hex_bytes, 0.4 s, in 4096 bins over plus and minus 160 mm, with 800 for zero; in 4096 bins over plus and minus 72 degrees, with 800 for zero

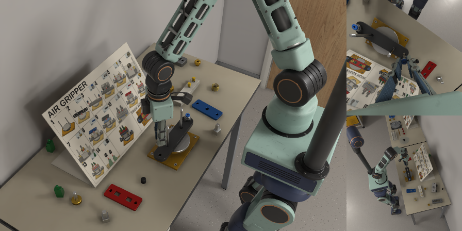R -29 906 781, 1 100 0, 28 0 -96, 17. Base. Camera 1054, 1 72 69, 100 -1 0

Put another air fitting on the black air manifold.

8047FF9BE8038027FBEDF800800800
